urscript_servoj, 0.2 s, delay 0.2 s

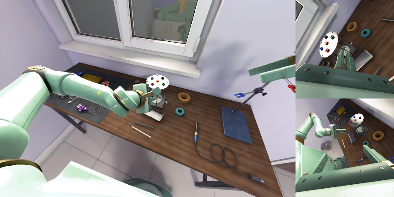R joints 77 50 -27 105 -102 116 -39, 468 -192 1135, 1 77 -64, 86 -33 -38, 110. L joints 88 45 -94 138 46 -89 -130, 490 89 932, 75 -30 -59, -66 -32 -68, 8. Torso joints 252. Camera 177 23 1284, 63 19 -75, 29 -96 0
servoj([1.3383, 0.8664, -0.4703, 1.8314, -1.7875, 2.0227, -0.6872]) # right
rq_move(0) # right
servoj([1.5327, 0.7805, -1.6405, 2.4150, 0.8112, -1.5555, -2.2686]) # left
rq_move(237) # left
set_torso([0.252])

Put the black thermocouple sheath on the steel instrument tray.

servoj([1.4897, 0.6217, -1.7804, 2.3329, 0.8246, -1.7084, -2.3734]) # left
rq_move(244) # left
